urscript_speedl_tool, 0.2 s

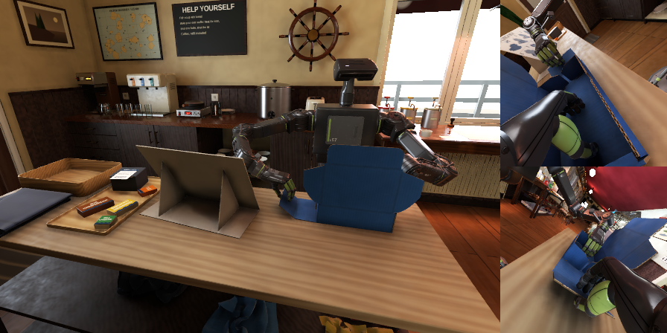R 141 474 895, 34 93 -10, 90 -36 -25, 13, tips 15 27 125, 21 55 126, 4 55 126, -12 56 122, -28 61 110. L 413 502 821, 0 100 -2, 96 0 -26, 70, tips 15 -5 124, 21 -92 125, 4 -87 125, -12 -90 122, -28 -92 108. Base. Camera 518, 0 36 93, 100 1 0

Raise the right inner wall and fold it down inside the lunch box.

speedl(in_tool([-0.002, 0.028, -0.006, 0.04, 0.00, 0.01]), a=5) # right
rq_move(240) # right
set_thumb([-0.001, 0.032, -0.009]) # right
set_index([-0.005, 0.002, -0.001]) # right
set_middle([0.000, 0.007, -0.001]) # right
set_ring([0.000, -0.023, 0.000]) # right
set_little([-0.005, -0.038, 0.000]) # right
speedl(in_tool([0.000, 0.000, 0.000, 0.00, 0.00, 0.00]), a=5) # left
rq_move(60) # left
set_thumb([-0.003, 0.005, -0.001]) # left
set_index([0.000, 0.006, -0.004]) # left
set_middle([0.000, 0.000, 0.000]) # left
set_ring([0.000, 0.000, 0.000]) # left
set_little([0.000, 0.000, 0.000]) # left
set_base([0.000, 0.000, 0.00])
